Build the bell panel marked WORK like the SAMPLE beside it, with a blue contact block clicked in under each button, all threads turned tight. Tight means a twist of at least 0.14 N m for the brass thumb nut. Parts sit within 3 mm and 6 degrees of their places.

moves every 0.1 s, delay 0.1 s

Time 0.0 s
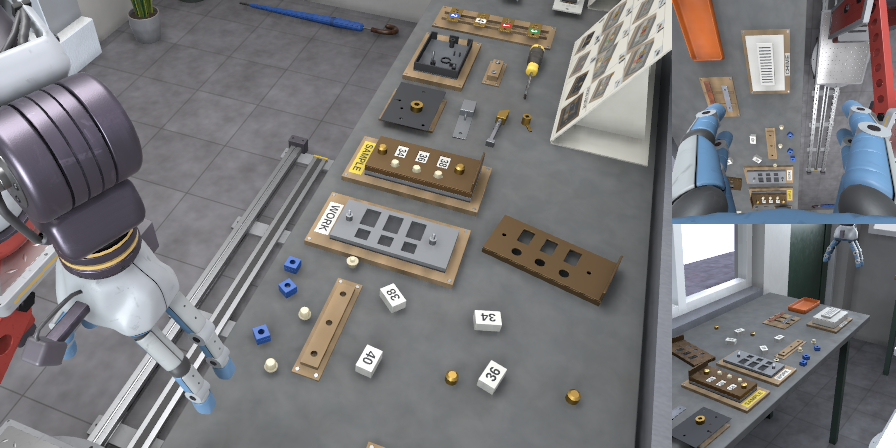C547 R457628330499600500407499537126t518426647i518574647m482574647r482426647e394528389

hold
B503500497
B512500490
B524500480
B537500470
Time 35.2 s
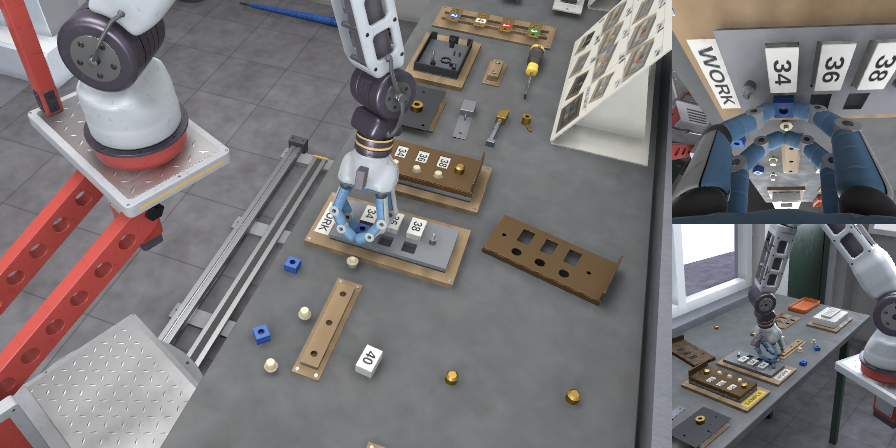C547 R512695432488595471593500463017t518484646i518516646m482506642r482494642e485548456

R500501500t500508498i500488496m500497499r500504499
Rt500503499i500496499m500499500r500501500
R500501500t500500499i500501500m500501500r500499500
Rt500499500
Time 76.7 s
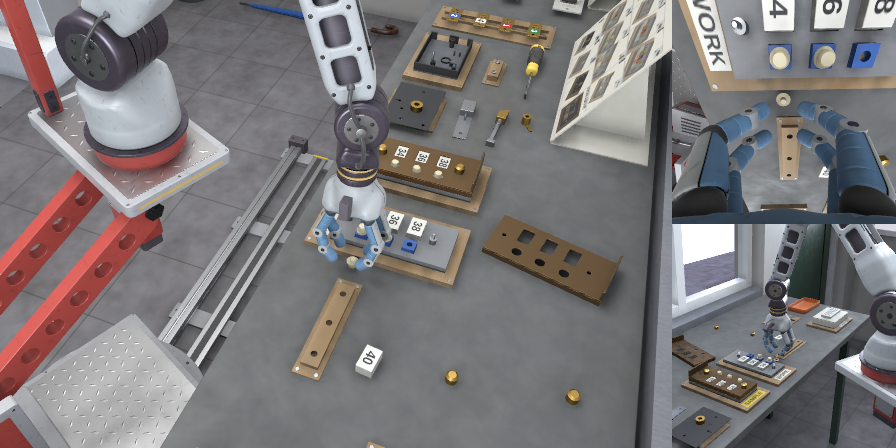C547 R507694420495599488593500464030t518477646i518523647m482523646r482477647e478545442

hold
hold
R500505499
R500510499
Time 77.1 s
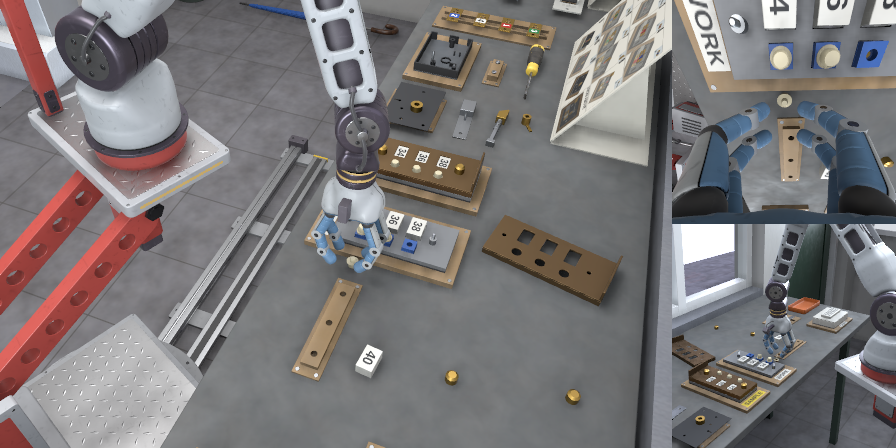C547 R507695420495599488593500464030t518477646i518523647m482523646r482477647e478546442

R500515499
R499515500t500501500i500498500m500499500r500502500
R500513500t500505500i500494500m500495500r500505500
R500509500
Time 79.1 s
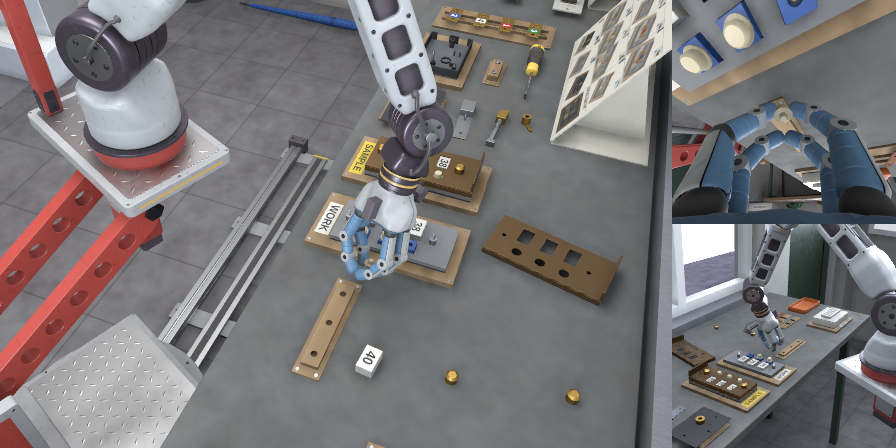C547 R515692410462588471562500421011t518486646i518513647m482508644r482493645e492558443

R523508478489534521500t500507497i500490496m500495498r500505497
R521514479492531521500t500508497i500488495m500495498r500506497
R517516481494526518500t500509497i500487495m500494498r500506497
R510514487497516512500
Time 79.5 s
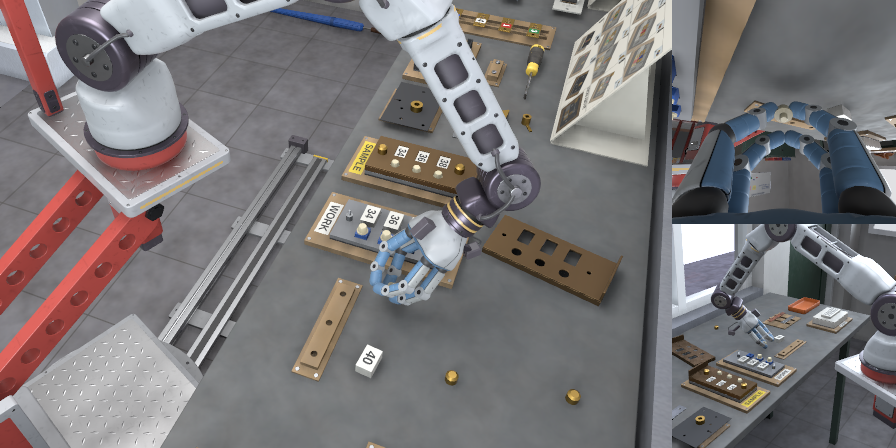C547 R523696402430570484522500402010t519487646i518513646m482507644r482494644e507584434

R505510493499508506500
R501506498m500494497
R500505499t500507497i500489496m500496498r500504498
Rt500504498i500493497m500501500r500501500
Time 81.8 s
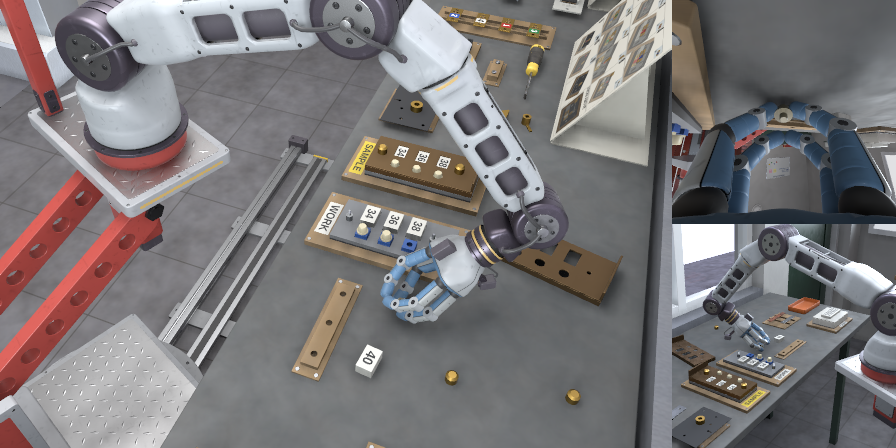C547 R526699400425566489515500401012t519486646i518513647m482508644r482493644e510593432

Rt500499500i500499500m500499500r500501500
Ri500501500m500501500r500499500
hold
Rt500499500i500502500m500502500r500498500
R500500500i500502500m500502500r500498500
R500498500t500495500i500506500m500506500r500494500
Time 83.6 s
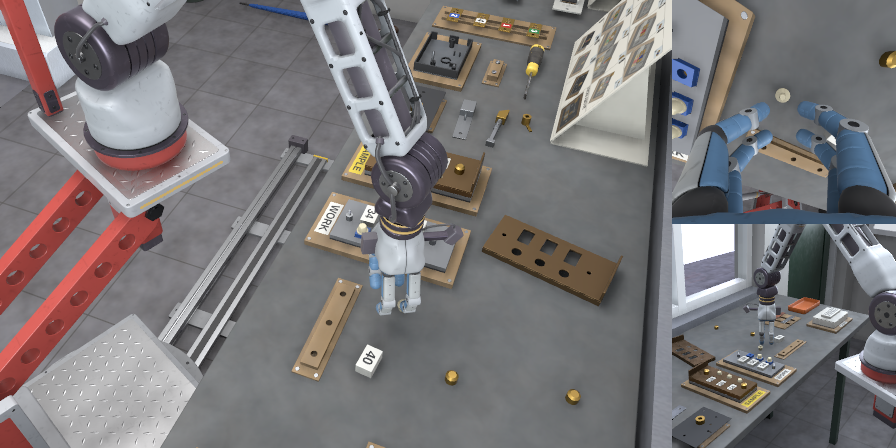C547 R523694400499600500515500401031t519477646i518523647m482522647r482477647e480553428

R500502500
hold
hold
hold
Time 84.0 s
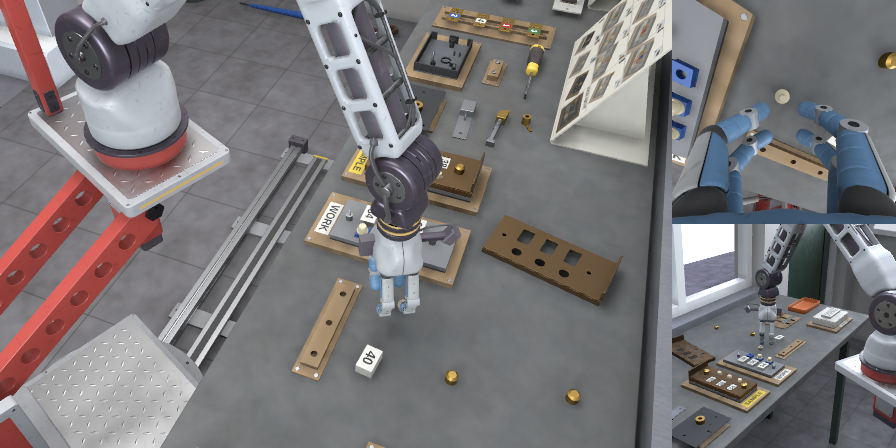C547 R523694400500600500516500401031t519477646i518523647m482522647r482477647e480553428

R502505501
R504511502
R505516503
R503517502t500501500i500498500m500498500r500502500
R501515501t500505500i500495500m500495500r500505500
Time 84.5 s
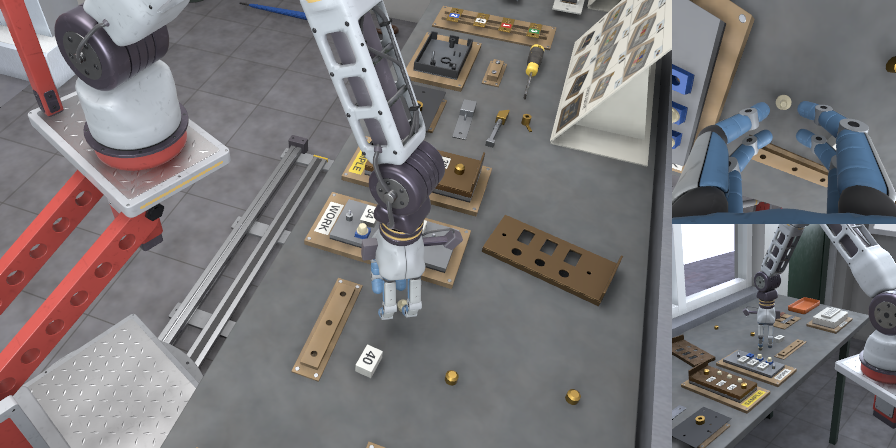C547 R524699401500600500516500401030t519477646i518523647m482522647r482477647e483557427

R500510500i500495500
R500505500t500505500i500495500m500495500r500505500
Rt500505500i500495500m500495500r500505500
Rt500505500i500495500m500495500r500505500
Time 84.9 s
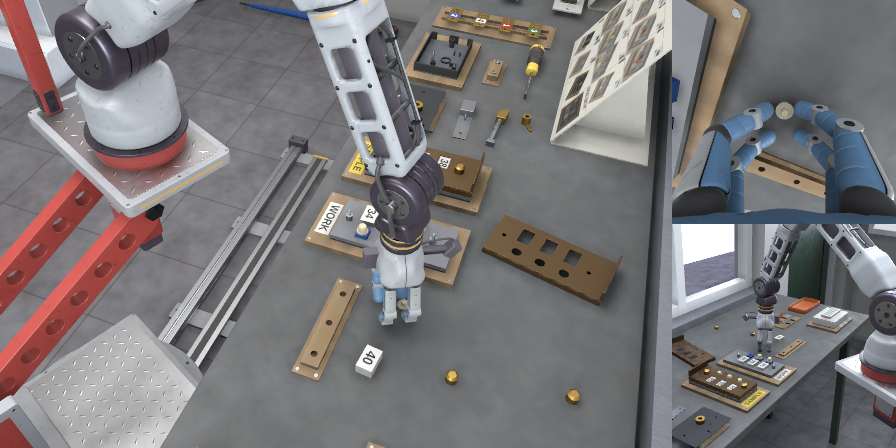C547 R525703401500600500516500401019t519482646i518518647m482517647r482483647e485559426

Rt500502500i500498500m500495500r500505500
Rt500499500i500500499m500495500r500505500
Rt500503499i500495498m500497499r500502499
Rt500507498i500490497m500494497r500506497
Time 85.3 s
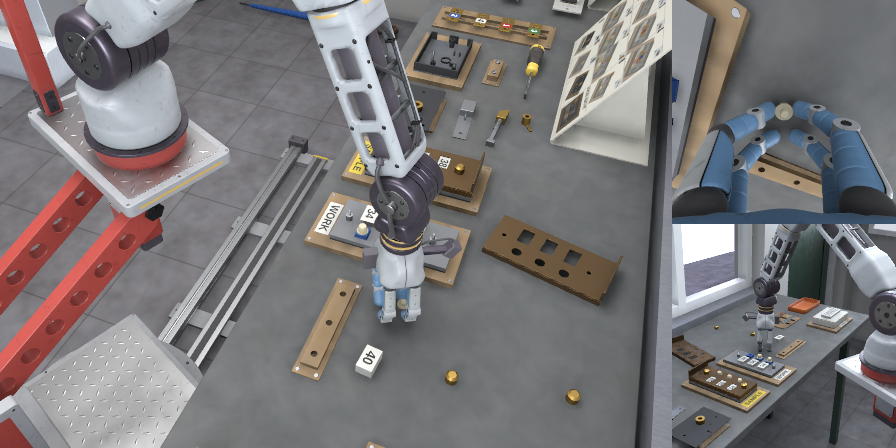C547 R525703401500600500516500401018t519483647i518517647m482511647r482488647e485559426

Rt500511496i500486495m500490495r500510495
R500499500t500510496i500487495m500491495
R501495499500500505500t500509496i500488495m500493497r500508497
R502489499499500511500i500488496
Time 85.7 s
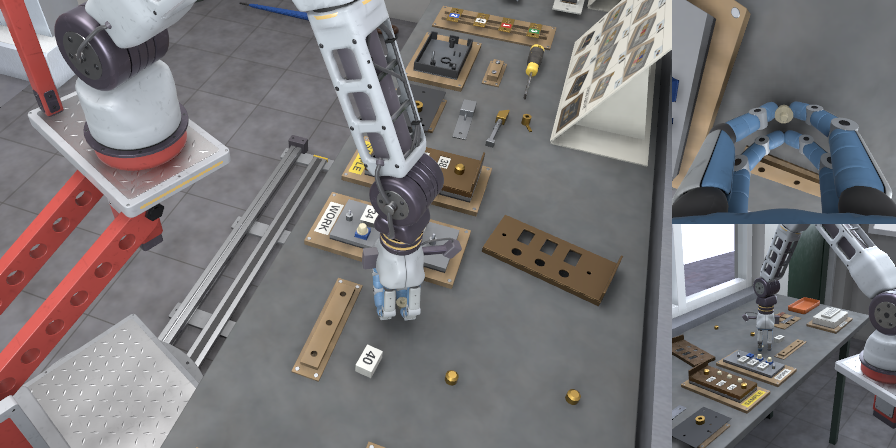C547 R524702401499600500516500401010t519487646i518513646m482506643r482493644e485559426

R503485498498500519500
R503483496496500525500
R503487495495500529500
R503493496495500530500
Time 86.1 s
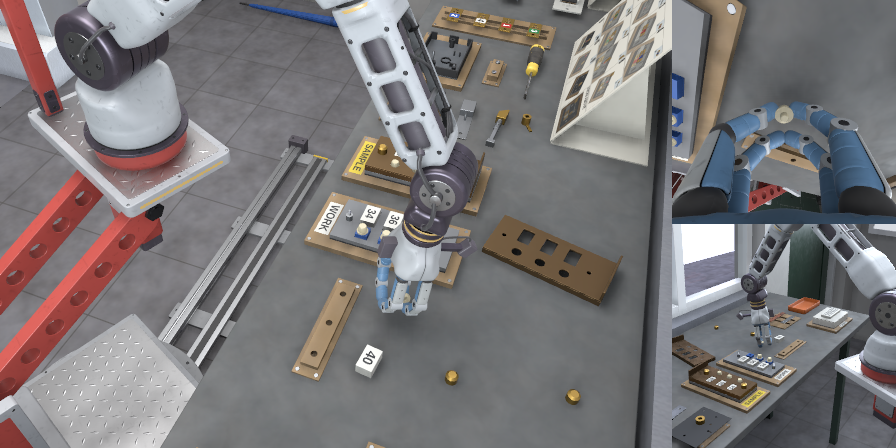C547 R525696399471596496516500401010t519487646i518513646m482506644r482494644e492565430

R504500496496500531500
R504504496496500530500
R503508496496500528500
R502510497497500523500
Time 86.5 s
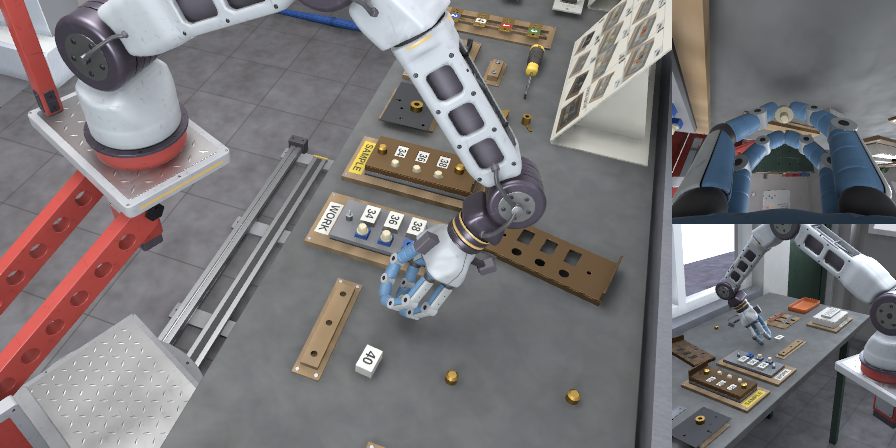C547 R525695398439578490515500401010t519487646i518513646m482506644r482494644e503580431

R501510499498500515500
R500508499499500507500
R500506500
R500504500
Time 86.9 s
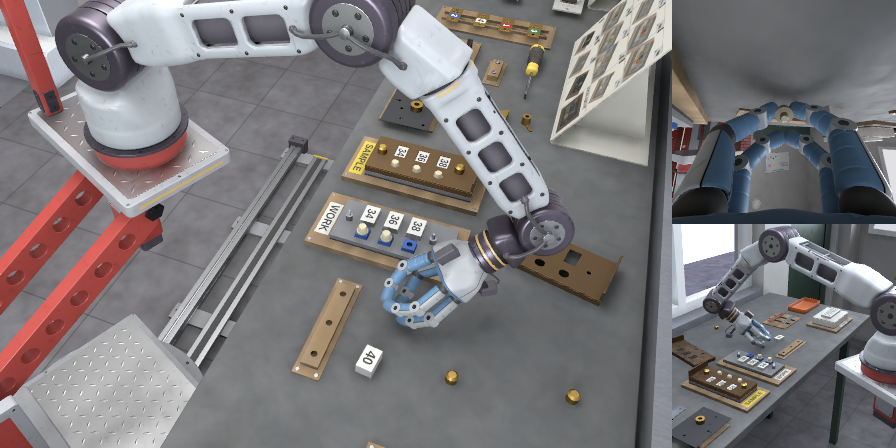C547 R526698397422562488515500401010t519487646i518513646m482506644r482494644e510596430

R500502500500500500500
hold
hold
hold
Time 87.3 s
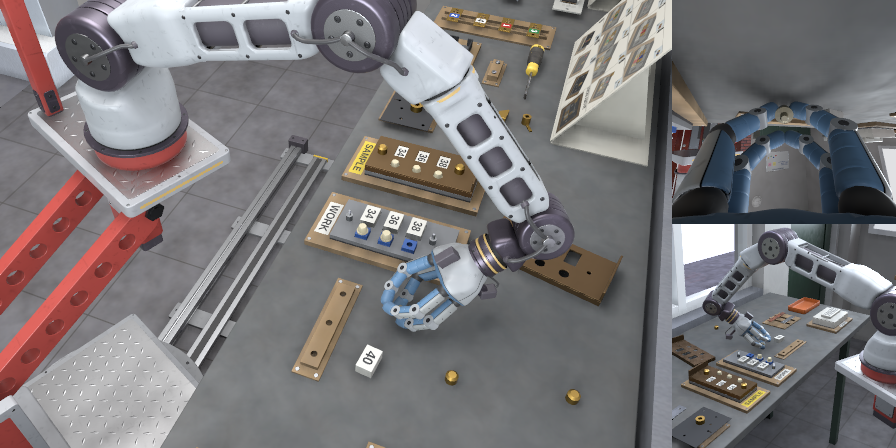C547 R526699397422562488515500401010t519487646i518513646m482506644r482494644e510597430

R500501500t500507497i500490496m500495498r500504498
R500503500t500506498i500491497m500496499r500503499
Ri500492497m500497499r500502499
Rt500505498m500498499r500502499
Ri500493498m500498499r500501499
R501501501t500504499i500495499m500499500r500501500
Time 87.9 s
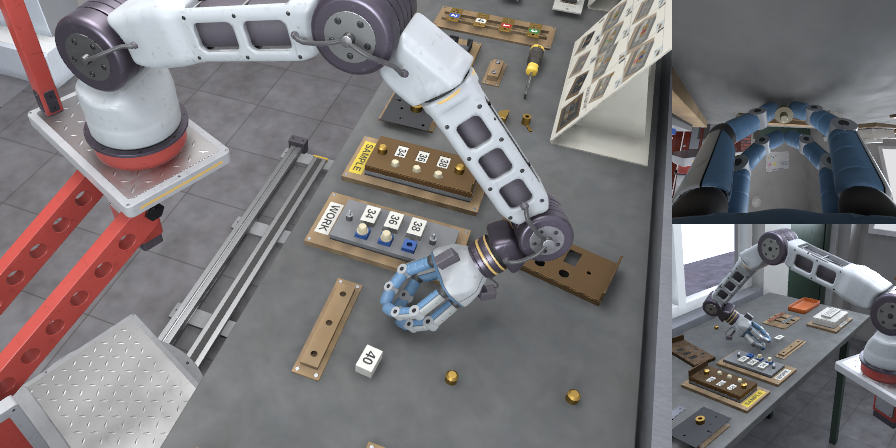C547 R526699397422562488515500401010t518487646i518513646m482507644r482493644e510597430

R503501501i500494498
R503502501
R502502500
R501501500i500494498
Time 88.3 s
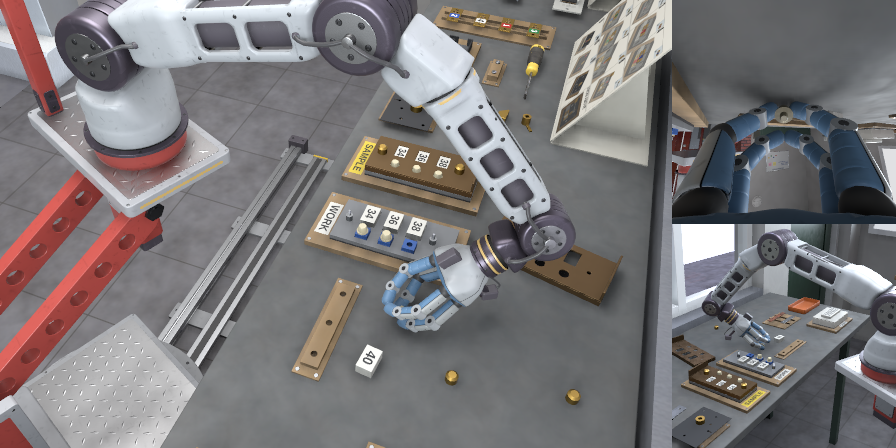C547 R526699397422562488515500401011t518487646i518513646m482507645r482493645e511598430

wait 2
R501500500t500502499i500497499m500499500r500501500
Rt500499500i500499500m500499500r500501500
Ri500501500m500501500r500499500
hold
Rt500499500i500502500m500502500r500498500
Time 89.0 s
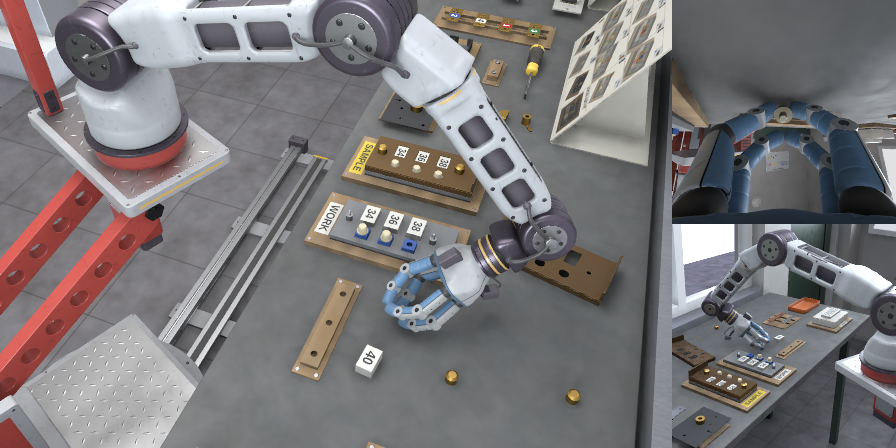C547 R527699397422562488515500401013t518485647i518514646m482508645r482492645e511598431

Ri500502500m500502500r500498500
R500498500t500495500i500506500m500506500r500494500
R500495500501500499500t500490500i500511500m500512501r500488501
R499491500501500495500t500492499i500508500m500512501r500488501
R497488500502500489500t500497500i500504500m500509501r500491501
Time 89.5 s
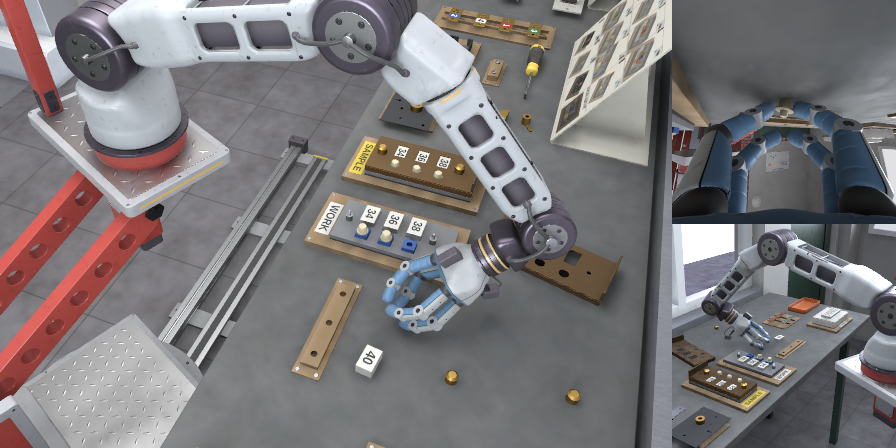C547 R527698397423563488515500401028t518478647i518521646m482516645r482484645e510595431

R495484499503500481500m500505501
R495482498503500475500
R494487499504500471500
R494495499504500470500
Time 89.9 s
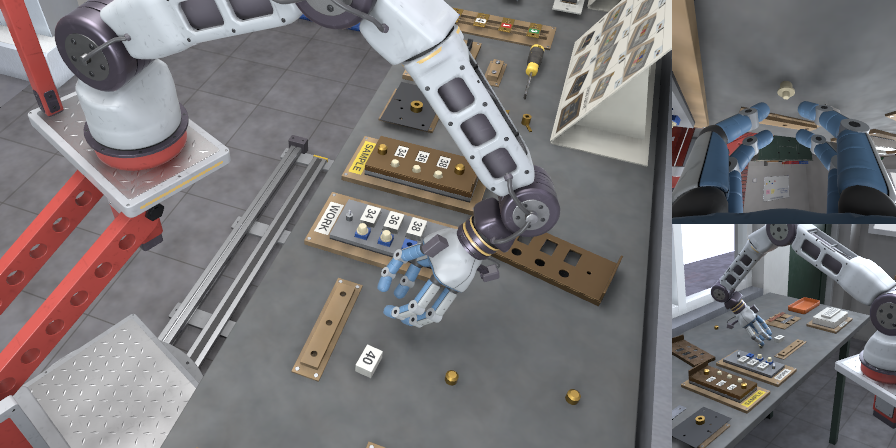C547 R525693396444582491516500401031t518477647i518524646m482522647r482478646e498573430

R493500498504501470500
R495501499504501470500
R495502499504500473500
R496502499503500477500
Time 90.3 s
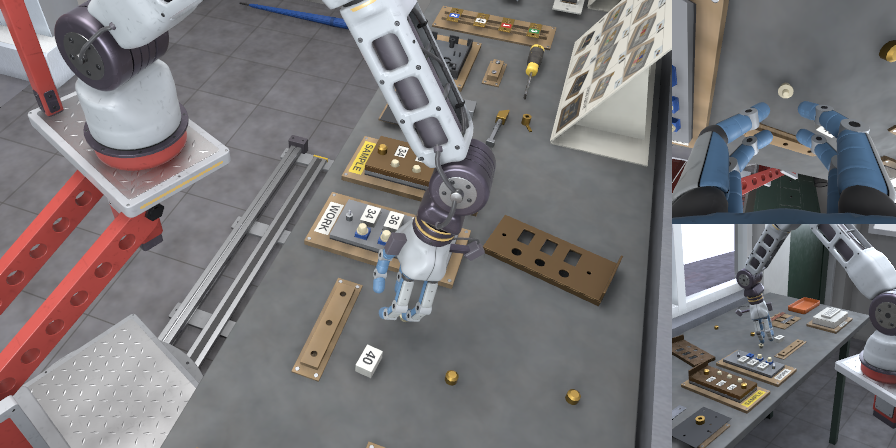C547 R524693397482598498515500401031t518477647i518524646m482523647r482478646e484557427

R498502498502500485500
R499501499501500493500
hold
R500501500
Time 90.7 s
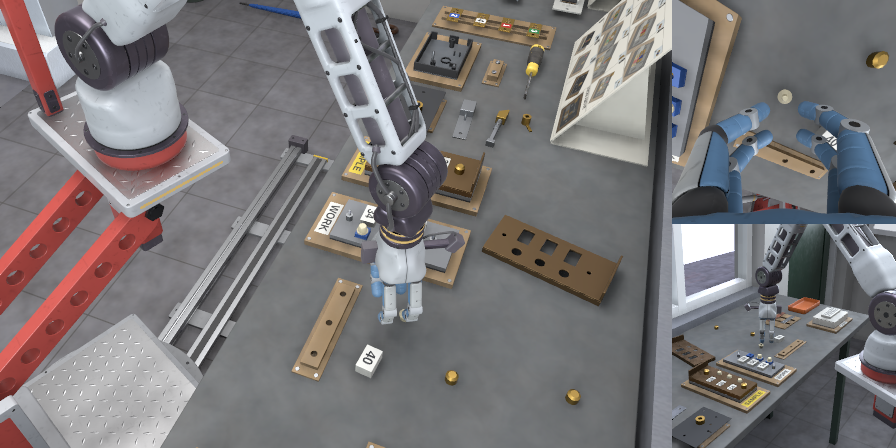C547 R523694396500600500515500401031t518477647i518524646m482523647r482478646e480554426

hold
hold
hold
R501502500500500497500t500504500i500497501m500496500r500502501
R502505500500500495500t500505500i500496501m500495500r500504501
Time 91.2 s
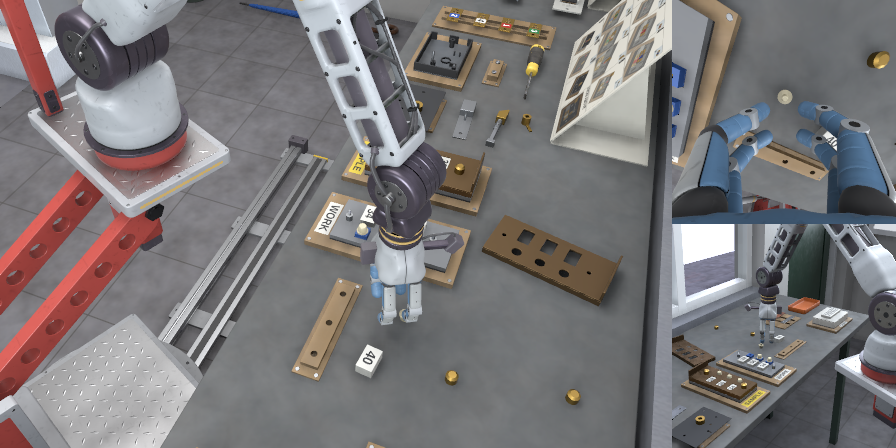C547 R523694396500600500515501401031t518477647i518524646m482523647r482478646e480554426

R502507499501500494500t500505500i500495500m500495500
R502509499501500494500t500505500i500494500m500495500r500506500
R500509499500500495500t500501499i500497499m500498499r500503499
R500508499500500497500t500505499i500492498m500493498r500508498
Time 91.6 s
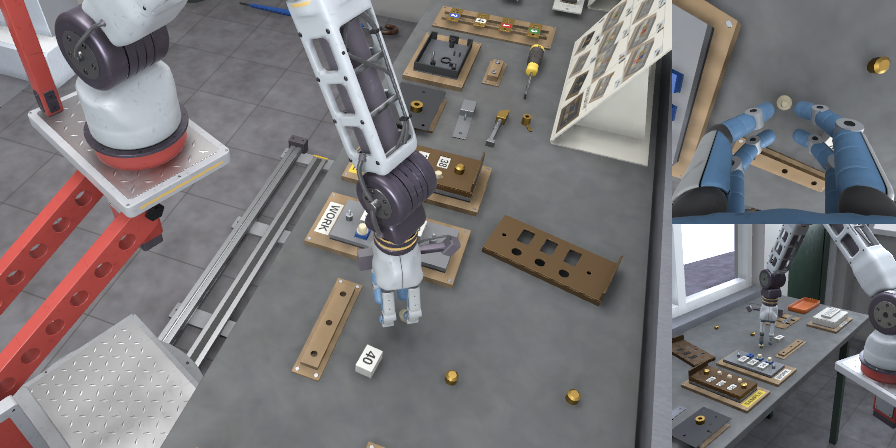C547 R525697396507600502515501401020t518483647i518519647m482517647r482482647e479555424

R500505499t500501500i500498500m500499500r500502500
R501503500t500501500i500498500m500499500r500502500
Rt500503499i500495499m500495499r500505499
Rt500500501i500500501m500500501r500499500
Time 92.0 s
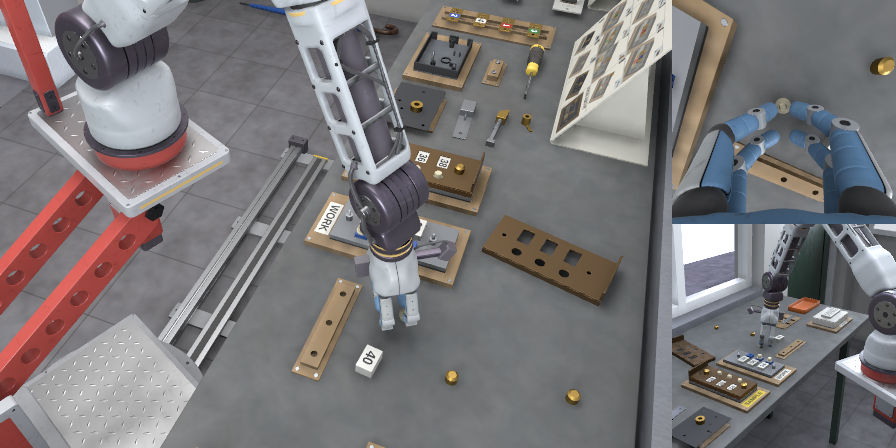C547 R525699396510599502515500401013t518485646i518514646m482514646r482486646e480556423

Rt500500501i500501501m500501501
Rr500497501
Ri500501500
R499502500
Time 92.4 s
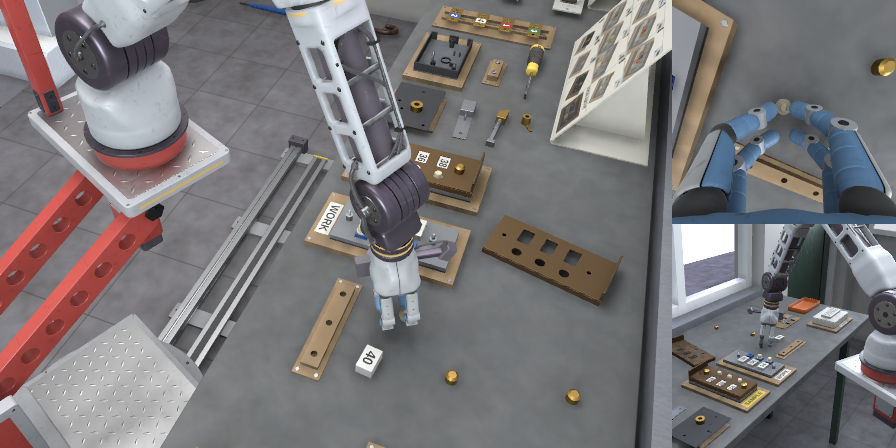C547 R525699396510599502515500401012t518486647i518514647m482514647r482486647e480556423

R499504500
hold
Rt500503500i500498500m500498500r500502500
Rt500506500i500495500m500495500r500505500
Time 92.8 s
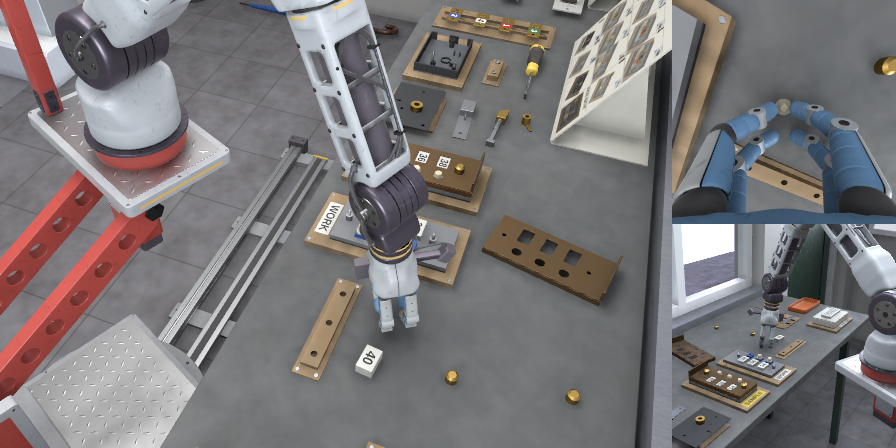C547 R525700396510599502515500401012t518486647i518514647m482514647r482485647e480557422

Ri500495500r500505500
Rt500506500i500495500m500495500r500505500
R500501500t500501499i500499499m500495500r500505500
Rm500495500r500505500
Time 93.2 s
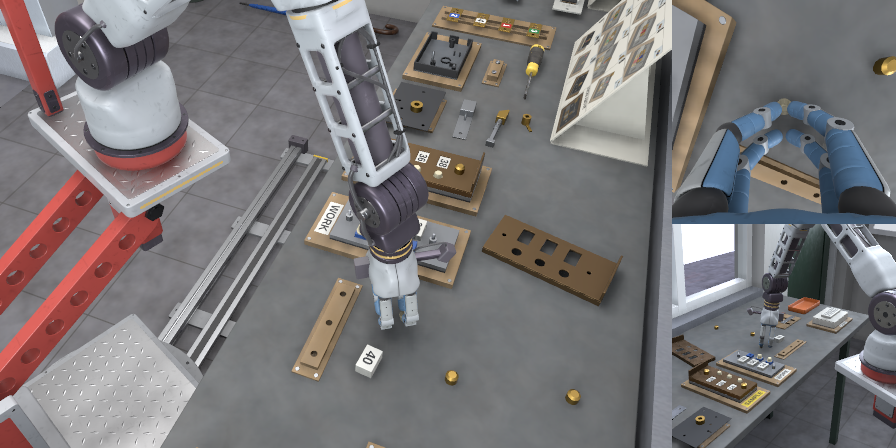C547 R525700396510599502515500401005t518491648i518512648m482508647r482491647e480557422

Rt500505498i500494498m500497499r500503499
Rt500508498i500490497m500494497r500506497
hold
Rm500495497
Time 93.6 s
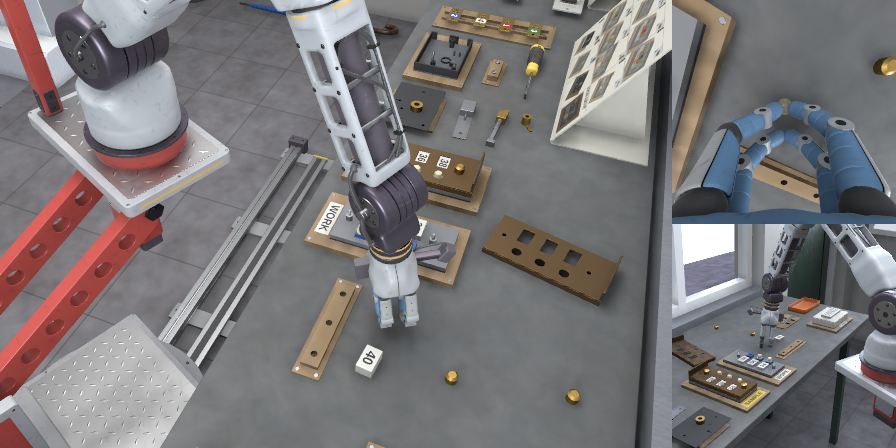C547 R525700396510599502515500401004t518492647i518512648m482506646r482494646e480557422

hold
Rt500505498i500489496
R500500501
hold
R500501500
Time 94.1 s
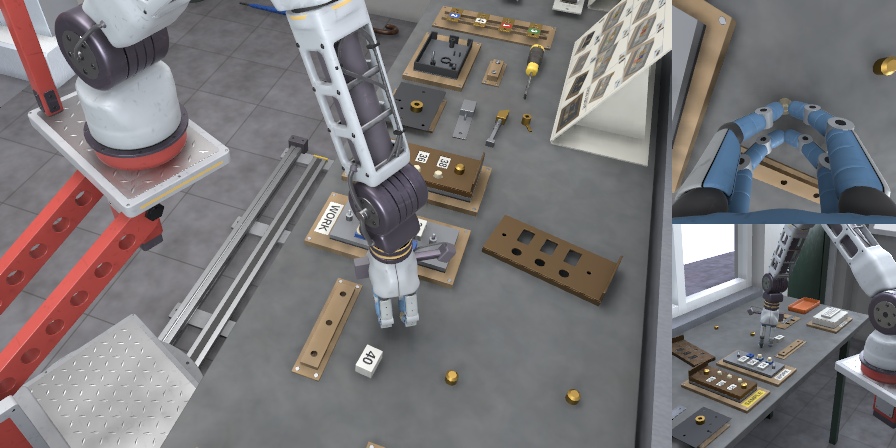C547 R525700396510599502515500401004t518492647i518512648m482506646r482494646e480557423

hold
R500501500
hold
hold
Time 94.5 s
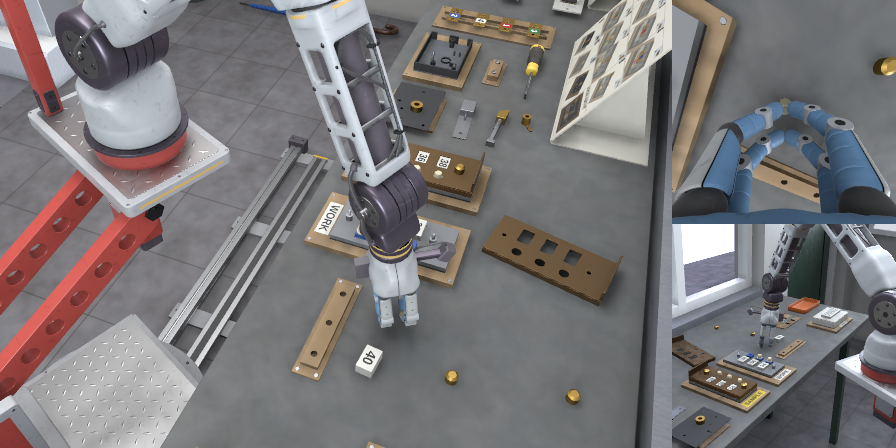C547 R525700396510599502515500401004t518492647i518512648m482506646r482494646e480557423

R502500501500500503500
R504499501499500508500
R506499501499500514500
R506498501498500518500
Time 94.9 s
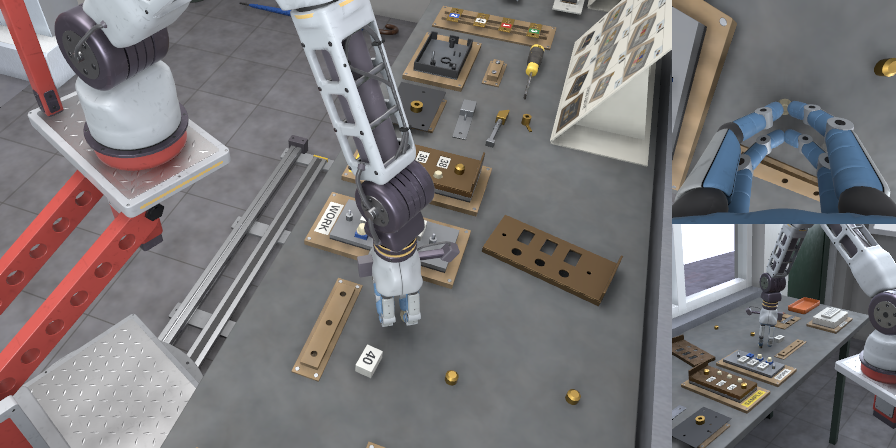C547 R525700396503600501515500401004t518492647i518512648m482506646r482494646e483558424

R507499501497500519500
R507499501497499520500
R507500501497500520500
R508501502497500520500
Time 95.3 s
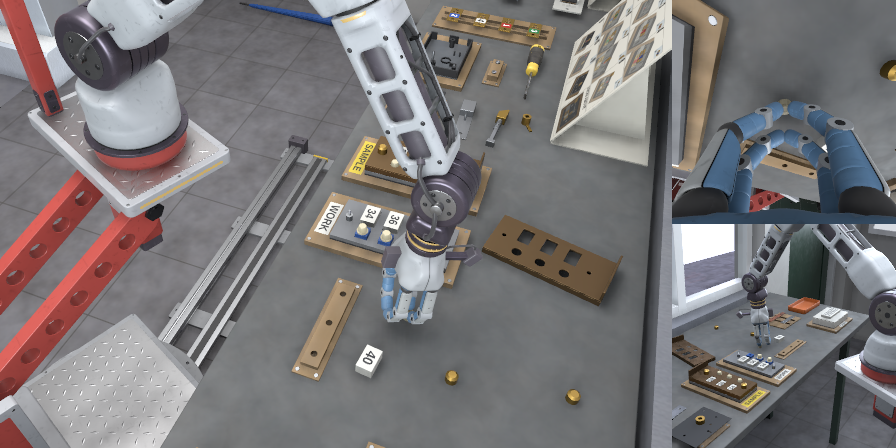C547 R527699396480598497515500401004t518492647i518512648m482506646r482494646e489563427

R508501502497500520500
R507502501498500520500
R507503501498500521500
R507504502497500520500
